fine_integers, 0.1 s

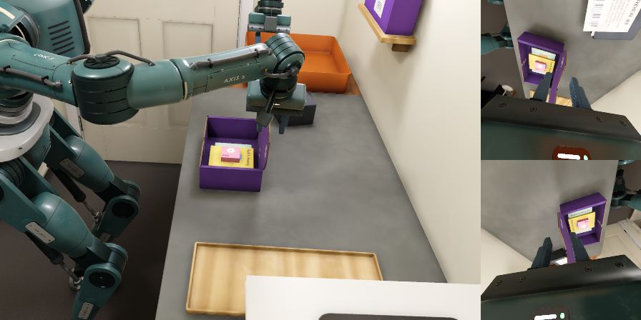R 585 -185 237, 3 36 -93, -100 10 0, 36. L 595 147 236, -2 -36 -93, 100 1 -2, 36. Base. Camera 474 -954 738, 5 79 -61, 100 -2 7
58489,-18516,23674,-19115,21084,3587,3615,59478,14664,23635,20137,20447,-3943,3626,0,0,0

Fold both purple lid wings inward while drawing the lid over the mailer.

58389,-18200,22941,-19118,21080,3580,3615,59434,14426,22858,20135,20447,-3937,3626,0,0,0
